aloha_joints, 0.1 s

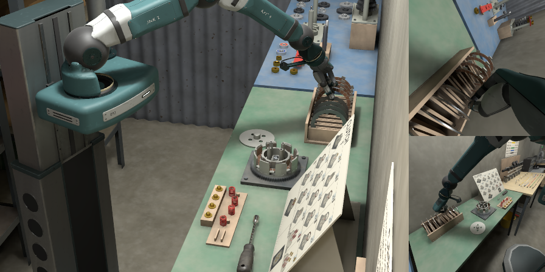R joints -58 65 62 15 -53, 470 620 121, 51 -9 -86, -14 97 -19, 0, tips 15 39 124, 17 52 125, 6 44 67. Torso joints 774. Base. Camera 1182 -1097 1041, -50 71 -50, 83 56 -2
[-1.010, 1.140, 1.088, 0.267, -0.918, 0.00, 0.015, 0.039, 0.124, 0.017, 0.052, 0.125, 0.006, 0.044, 0.067, 0.774, 0.000, 0.000, 0.000]

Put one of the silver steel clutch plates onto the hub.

[-1.010, 1.099, 1.102, 0.294, -0.918, 0.00, 0.016, 0.051, 0.119, 0.018, 0.042, 0.120, 0.006, 0.044, 0.065, 0.775, 0.000, 0.000, 0.000]
